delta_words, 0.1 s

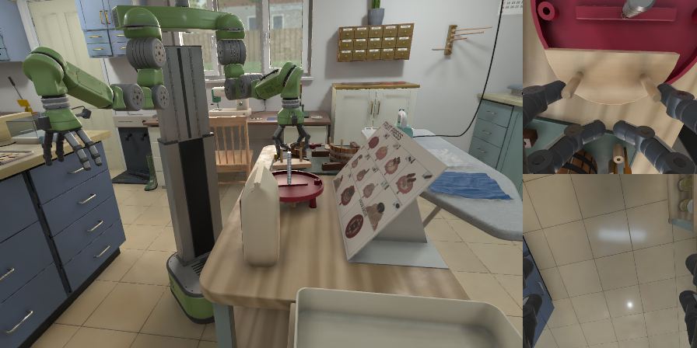R -543 247 767, 0 100 0, 94 0 -34, 126, tips 18 -74 147, 18 74 147, -18 74 147, -18 -74 147. L 97 302 1008, 1 100 1, -100 1 -4, 75, tips 18 46 146, 18 -44 146, -18 -11 142, -18 11 142. Base. Camera 462, -1 37 93, 100 3 0

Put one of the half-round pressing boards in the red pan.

R right 0 tipaway 0i500500500m500500500 L left 15 down 12 near 17 tipleft 1 close 15t500485499i500522497m500501499r500499499 B500500500
